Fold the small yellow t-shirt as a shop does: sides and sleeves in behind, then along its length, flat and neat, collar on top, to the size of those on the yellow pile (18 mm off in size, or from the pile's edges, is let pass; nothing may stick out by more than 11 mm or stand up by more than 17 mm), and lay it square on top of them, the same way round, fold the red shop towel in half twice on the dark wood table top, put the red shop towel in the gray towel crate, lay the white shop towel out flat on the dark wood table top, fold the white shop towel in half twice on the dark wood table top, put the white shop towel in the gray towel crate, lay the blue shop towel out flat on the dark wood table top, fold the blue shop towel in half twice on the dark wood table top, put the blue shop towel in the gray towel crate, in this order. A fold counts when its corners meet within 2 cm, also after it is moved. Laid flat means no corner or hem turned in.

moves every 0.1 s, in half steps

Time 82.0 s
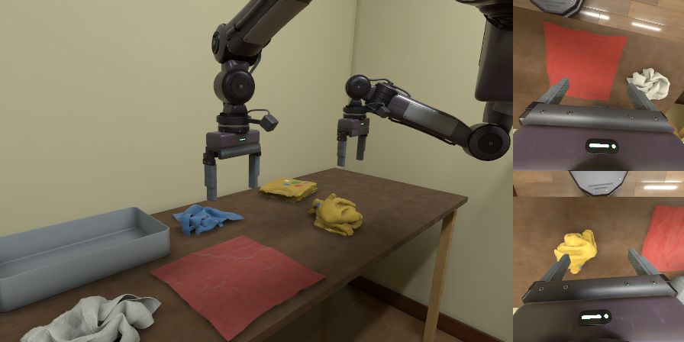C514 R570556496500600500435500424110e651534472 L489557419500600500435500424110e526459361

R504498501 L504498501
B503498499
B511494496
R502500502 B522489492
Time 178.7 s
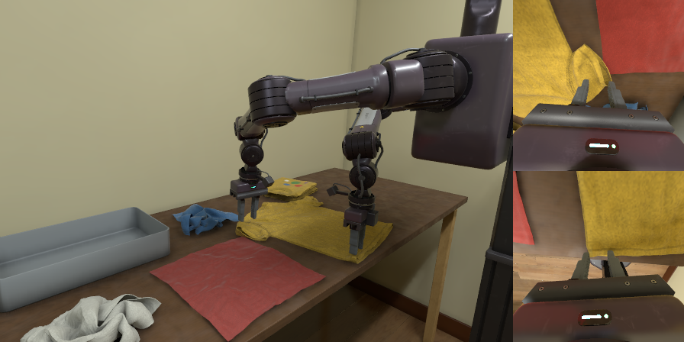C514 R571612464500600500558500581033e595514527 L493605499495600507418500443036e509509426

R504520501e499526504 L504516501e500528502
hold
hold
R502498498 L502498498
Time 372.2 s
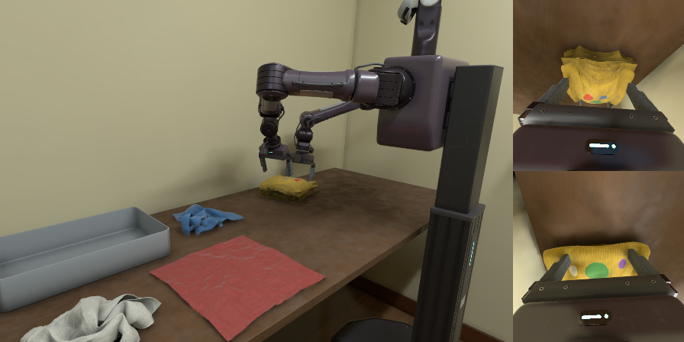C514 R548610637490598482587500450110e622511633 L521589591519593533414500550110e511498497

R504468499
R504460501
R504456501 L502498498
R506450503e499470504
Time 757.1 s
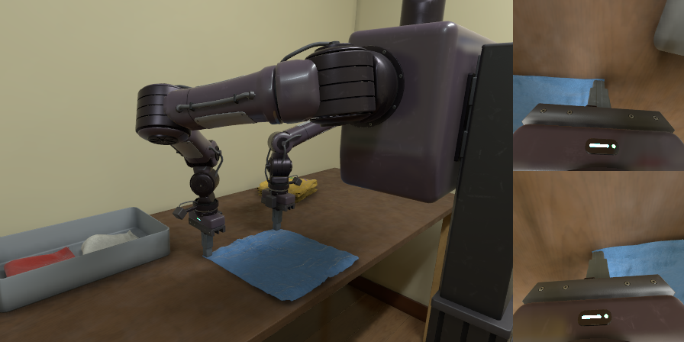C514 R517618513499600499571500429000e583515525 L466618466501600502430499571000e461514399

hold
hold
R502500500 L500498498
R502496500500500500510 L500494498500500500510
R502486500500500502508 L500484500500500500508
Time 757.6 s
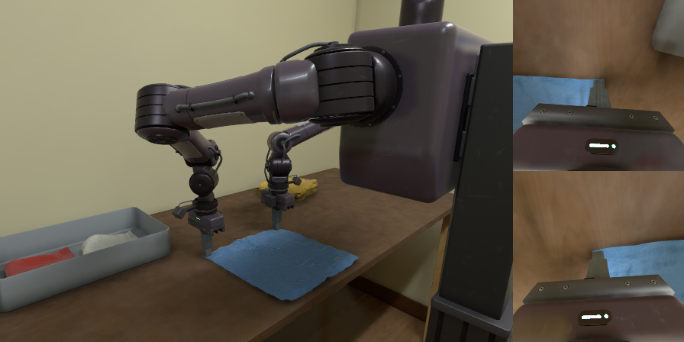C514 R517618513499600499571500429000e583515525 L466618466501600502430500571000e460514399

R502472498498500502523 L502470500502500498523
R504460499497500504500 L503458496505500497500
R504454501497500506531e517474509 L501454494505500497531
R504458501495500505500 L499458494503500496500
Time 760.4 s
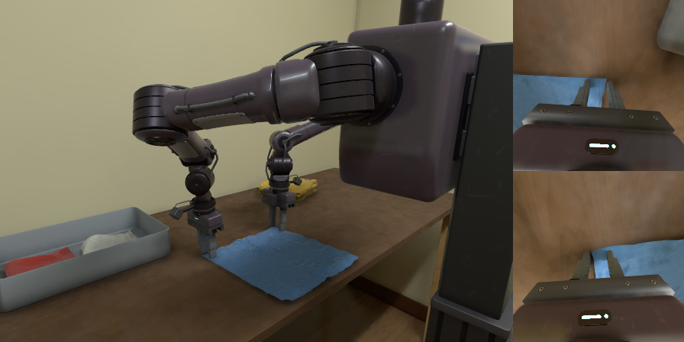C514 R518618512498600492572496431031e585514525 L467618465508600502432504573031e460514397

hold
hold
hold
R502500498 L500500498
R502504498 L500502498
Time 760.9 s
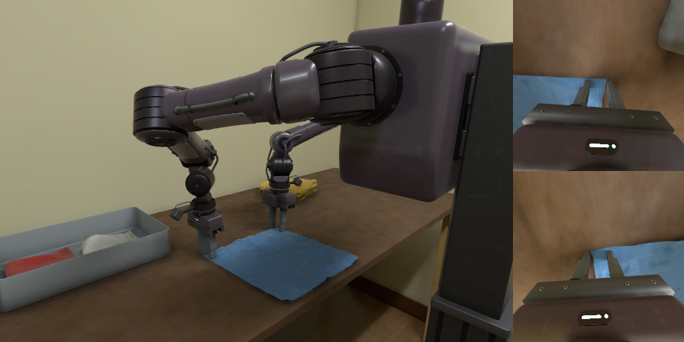C514 R518618512498600492572496431031e585515525 L467618465508600503432504573031e460515397

R502506498 L502504498
hold
L502504498
hold
hold
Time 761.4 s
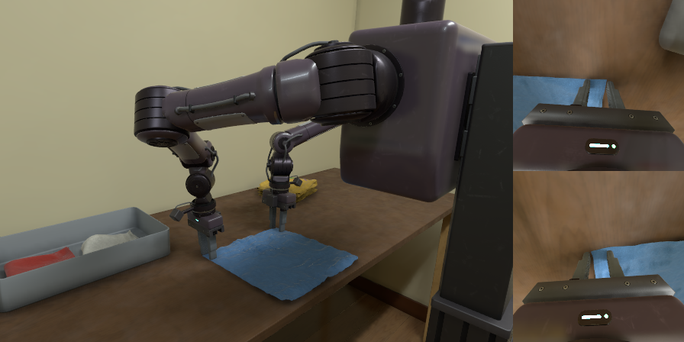C514 R518618512498600492572496431031e584515525 L468618465508600503432503573031e460515397

hold
R502506498500500500494 L502504498500500500493
hold
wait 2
L500504500
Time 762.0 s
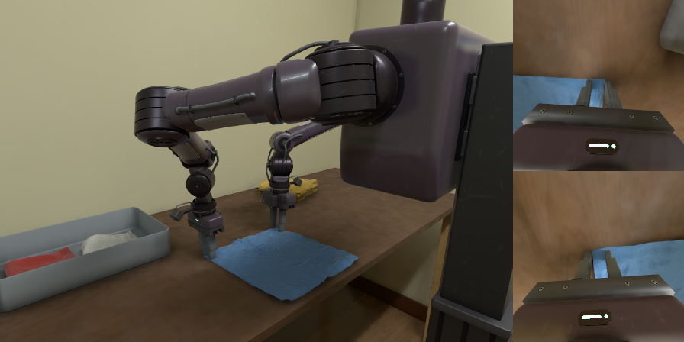C514 R518618512498600492572496430025e584515525 L468618465508600502432504573024e460515397

L500504500500500500500
R502506498500500500493 L500504500500500500493
hold
hold
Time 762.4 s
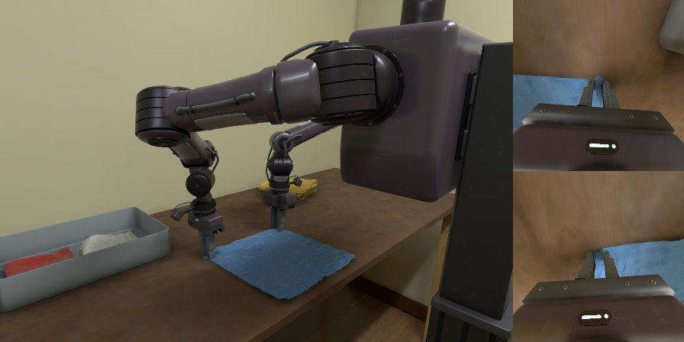C514 R518618512498600492572496430019e584515525 L468618465508600502432504573018e460515398

hold
R502506498500500500493 L500504498500500500494
hold
hold
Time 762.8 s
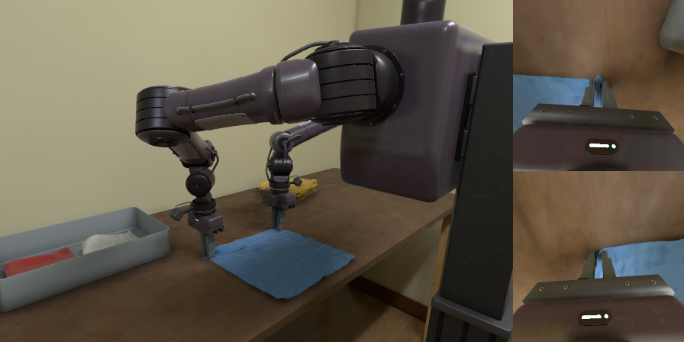C514 R518618512498600492572496430012e584515525 L468618465508600502432504573012e461515398

hold
R500506500500500500496 L500504500502500500496
hold
hold
hold
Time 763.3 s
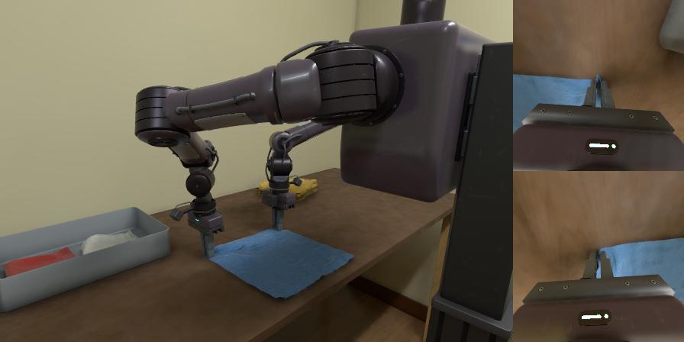C514 R518618512499600492572495430007e584515525 L468618465508600502432504573008e460515398

R502508500502500502495 L500506498500498500495
hold
R502508500500500500500
hold
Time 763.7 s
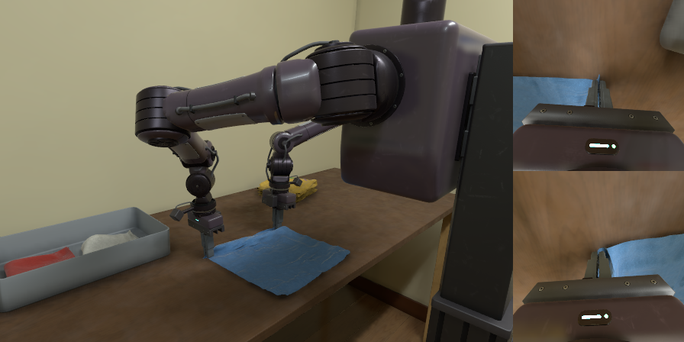C514 R518618512498600492572496430002e584515525 L468618465508600502432504573003e460515397

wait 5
R502506500 L500504498
hold
R502504500 L500502498
hold
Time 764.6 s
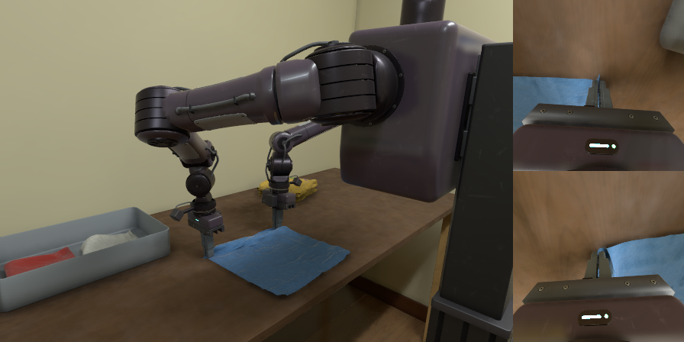C514 R518618512498600492572496430002e584515525 L468618465508600502432504573003e460515397

hold
R505494497 L501492496
R509484496502500502500 L505480495502500502500
R512470492 L510466492
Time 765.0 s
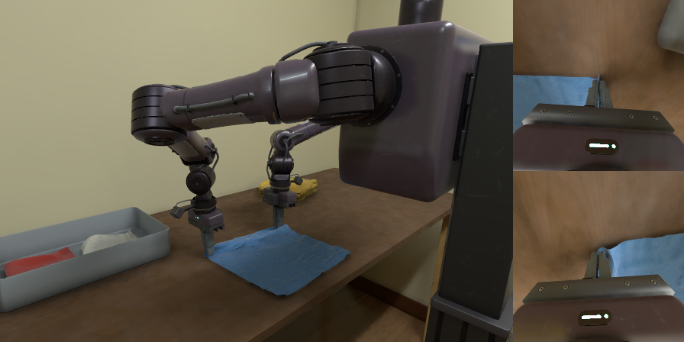C514 R518616512498600493572497430002e586514526 L468616464507600503432503573003e460514396

R514460489502500502500 L515456487504500503500
R517456487504498503500 L518454483
R519460485502498502500 L518456483504498501500
R517462485501500504500 L520460483504498503500
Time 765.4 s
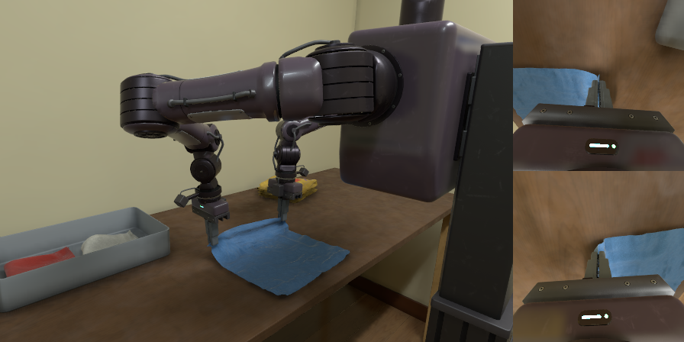C514 R522607509495600494572499431002e591510528 L472606461506600506431500572003e458510390

R519464485503500505500 L520462481504500503500
R523466484503500505500 L522462480504500503500
R524466480503500505500 L527462477504498503500
R527468479503500505500 L529464475506498503500
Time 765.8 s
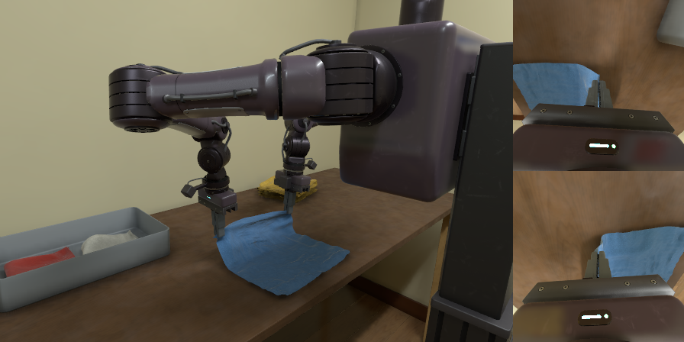C514 R526600505491600496572504431002e598507530 L477598457504600509431496572003e456507384

R529472477503498505500 L527468475506500503500
R529476477503498505500 L529474475506500503500
R529480477503500505500e526488503 L529478475506498503500e498486481
R531482477503500505500 L532480474504498503500e498486481
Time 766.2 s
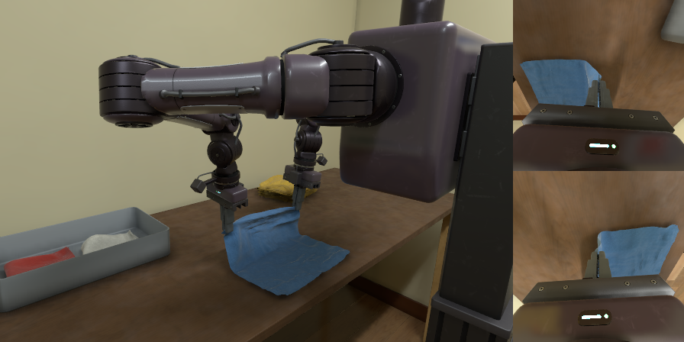C514 R532595500487599498572508432002e605505531 L483592452501599513430491571003e456505377

R533482476503500505500 L532482470504500503500
R534484474503500505500 L534484470506500503500
R534488474503498505500 L534486470506498503500
R529492477503498505500 L530490473504498503500
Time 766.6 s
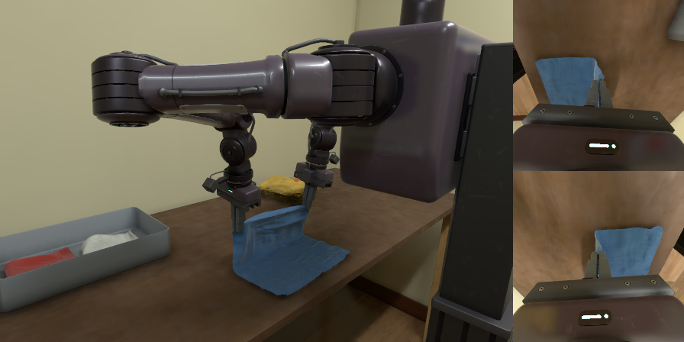C514 R539592495483599500573513433002e611504531 L490589445499599517430487570003e456504372

R521494484 L522494480502500502500
R512498492 L512496490
hold
hold
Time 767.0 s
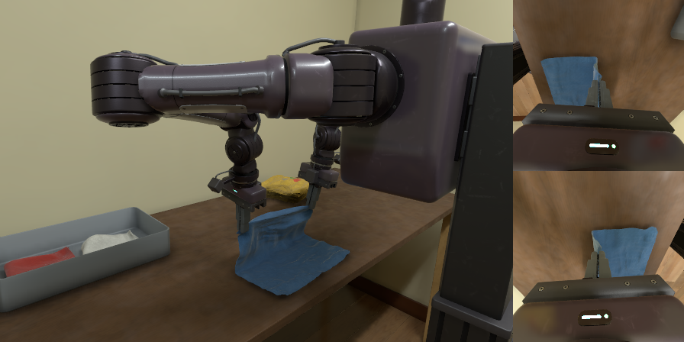C514 R541591493483598501573513433002e613504531 L492589444498599517430487570003e456504371

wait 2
R502498498
hold
L500500498
hold
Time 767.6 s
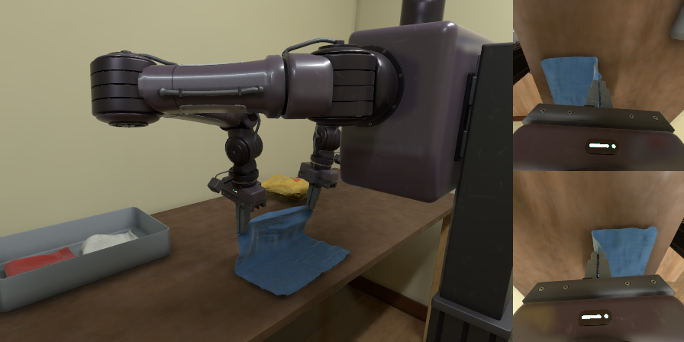C514 R541591493483598501573513433002e613504531 L492589444498599517430487570003e456504371

R505500497502500502500 L503502494502498500500
R510502492 L510504490504498503500
R517506487503500505500 L517510485504498503500
R523510484503500505500 L522516482506498503500
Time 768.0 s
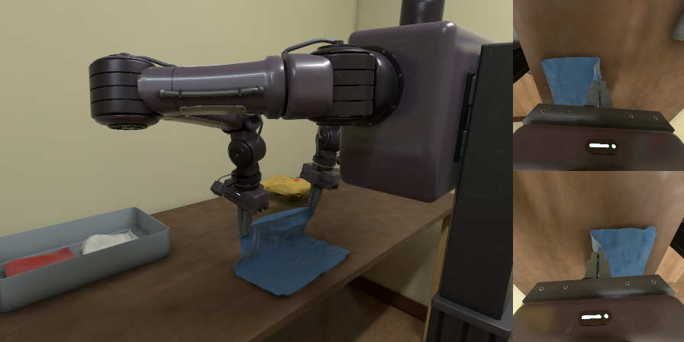C514 R543592492481598502572516433002e615505530 L494590442497598519430485569003e456505370

R526512481503500505500 L524518480507498503500
R524514480505500507500 L525518478507498503500
R524514482505500507500 L523520478506498503500
R521514484503500507500 L520520479505498505500
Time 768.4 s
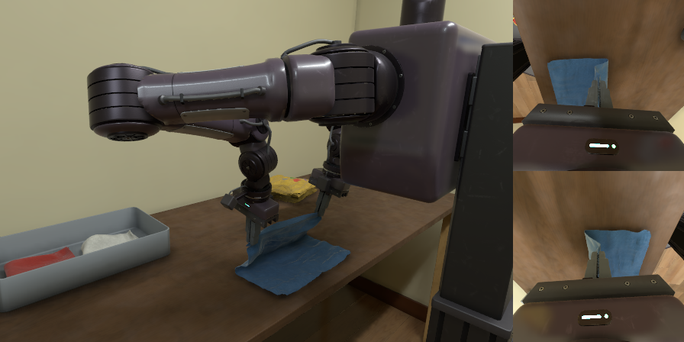C514 R548595488476597504572521433002e620507530 L499594438494597524429480567003e456508367

R519516485503498505500 L520520481506498503500
R519518485503498505500 L518518483506500503500
R517518485503500505500 L517518485506500503500
R517518485503500505500 L518520483504500503500
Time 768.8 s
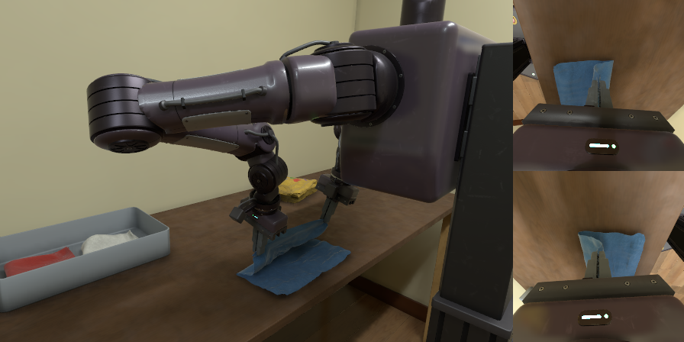C514 R551599485472596506571525434002e624510529 L503599435492596527429475566003e457512365

R517520487503500505500 L515520485504500503500
R514520489503500505500e515506497 L513520486506500503500e502508488
R512518490503500505500 L511516488506500503500e503504486
R509514494 L508512491504500503500e504508491
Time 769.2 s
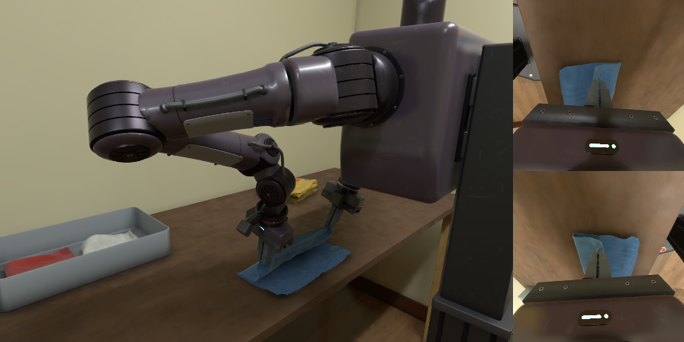C514 R554603482469595508570528435002e627512528 L506603432490595530430472565003e458514363

R507510495 L505508493
R502504498502500500500
hold
hold
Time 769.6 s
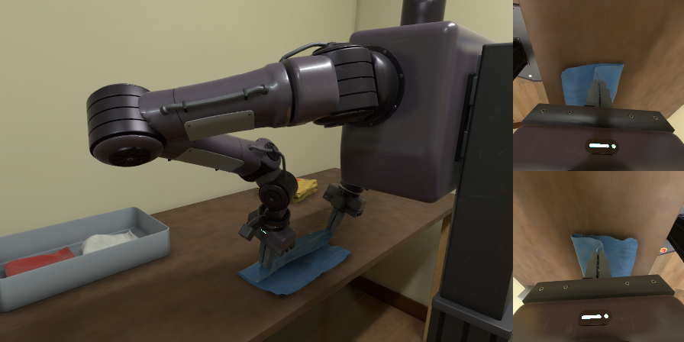C514 R555605481468595508570529435002e628513527 L506604431490595531430471565003e458515362

hold
hold
R504504499 L503502496
R509508496 L507506493
R512512490502500502500 L512512488502500502500
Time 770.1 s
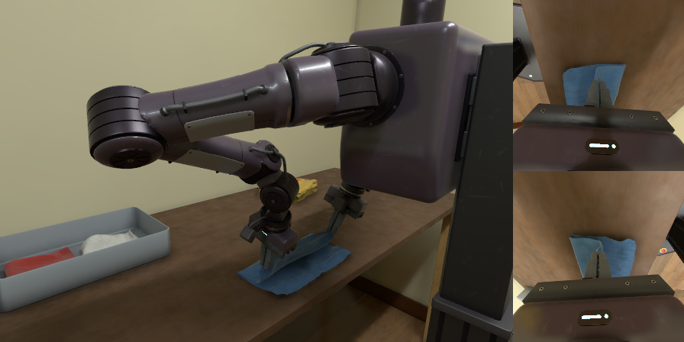C514 R556606481468594508570529435002e629513527 L508606430489594531430471565003e458516362

R515514487 L515514485
R515516487 L515514485
R514516489502500500500 L513514486502500500500
R514516490 L512516488
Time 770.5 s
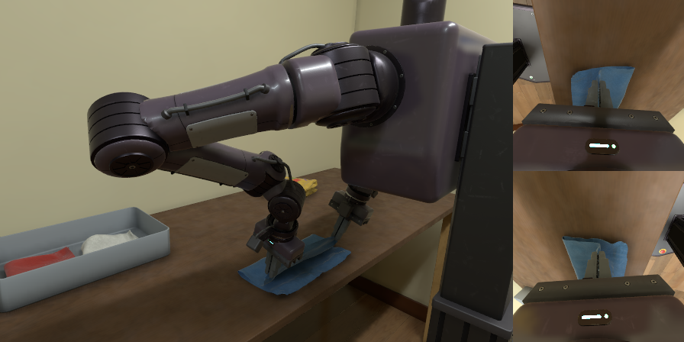C514 R559609478467594509570530435002e631515526 L511609427489594532430470565003e459518360

R512514490 L512514488
R512514490 L511512488
R512512492 L508512489
R512512492 L508512489502500502500
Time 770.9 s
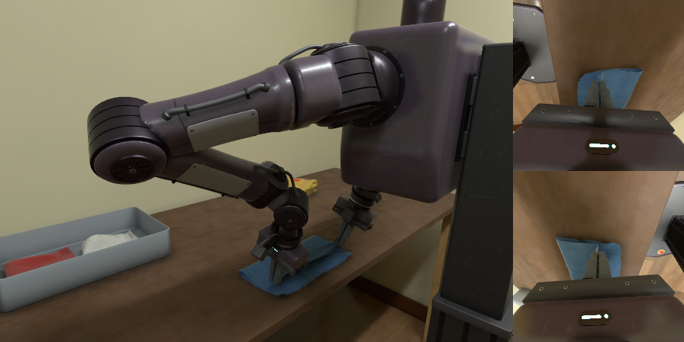C514 R561612476467594509570530435002e633517525 L513612425488594532430469565002e460519358

R512512492502500500500 L510512490
R512512492 L508510489
R509510494 L508510491
R507508495e513510494 L505508495
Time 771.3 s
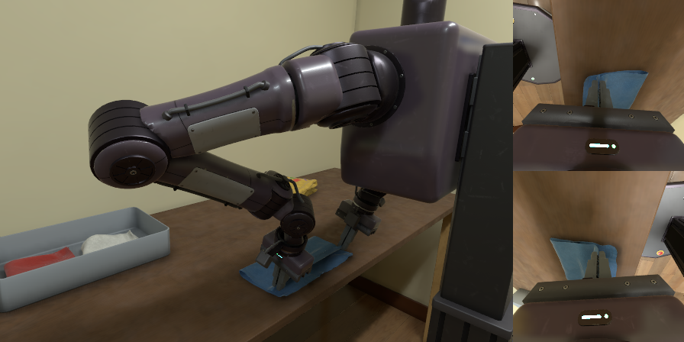C514 R563614474467594509570531435002e634518525 L515614423488594532430469565002e461520357

R505506497e516510493 L503506496
Re509506496 L501502496
L500500498
hold
hold
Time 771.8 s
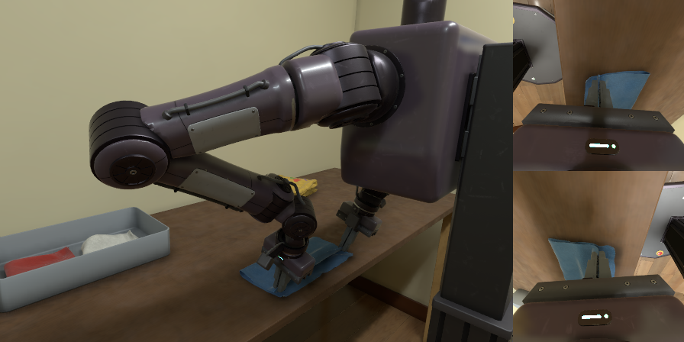C514 R563615473467594509570531435002e636519523 L515615423488594532430469565002e461521357

hold
R500500502500500502510 L498498502500500500510
R497500504500500502516 L495498503500500500516
R497498506502500500500 L495498503
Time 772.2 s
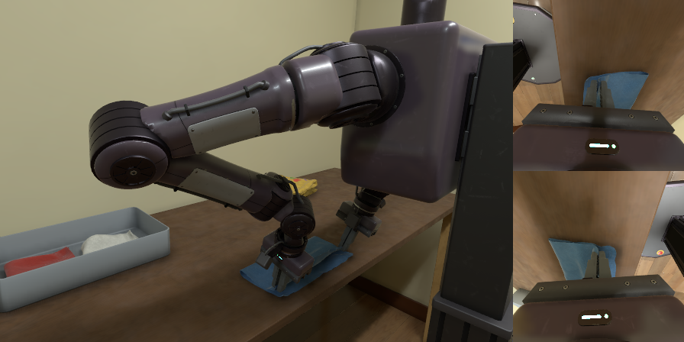C514 R563615474467594509570531435002e637519523 L514615424488594532430469565014e461521357

R497498506 L496496501
R498498502 L498498502
hold
hold
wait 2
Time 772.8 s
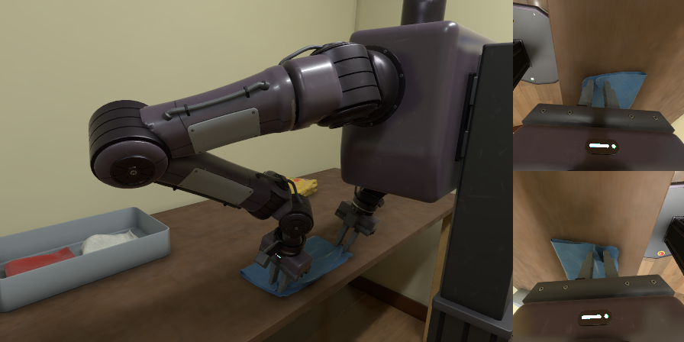C514 R563615475467594510570531435018e636519523 L514615424488594532430469565019e460520357

R503500496 L503498496
R505500493 L505500493
R510500490 L510500490
R515500487498500498500 L515500487498500500500
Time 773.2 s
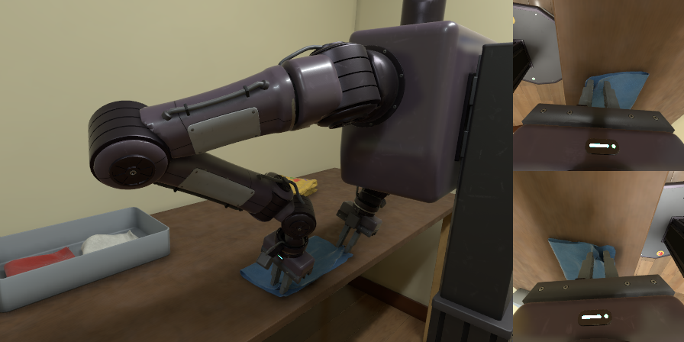C514 R564615473467594509570531435018e637519523 L515615423488594532430469565019e461521356

R518502483495500495500 L518502483495500495500
R520504481494500491500 L520504481491500492500
R522504480492500488500 L522504480489500492500
R522502480492500488500 L522502480487500491500
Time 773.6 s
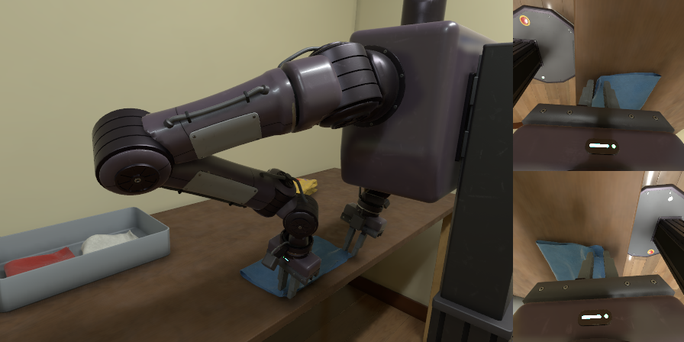C514 R568616469474596504572522434018e635520523 L520615419494596526429478566018e461523358

R525498478490500486500 L523500476486500489500
R525494478489500484503e459506510 L523496476486500489500
R518490483491500484500 L516490483486500489500
R509482494492500486505 L506482489485500491504
